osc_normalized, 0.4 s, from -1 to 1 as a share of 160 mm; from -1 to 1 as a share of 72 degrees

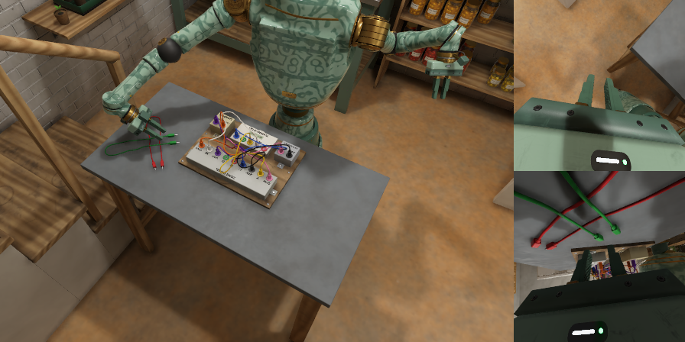R 451 -430 55, -13 73 -67, -98 -18 -1, 30. L 59 533 239, 48 18 -86, 34 -94 0, 20. Base. Camera 1250 276 1195, -54 -20 -81, -35 94 0

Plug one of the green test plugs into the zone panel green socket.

[-0.007, 0.056, -0.014, 0.000, 0.000, 0.000, 0.46, 0.000, 0.000, 0.000, 0.000, 0.000, 0.000, 0.64, 0.000, 0.000, 0.000]
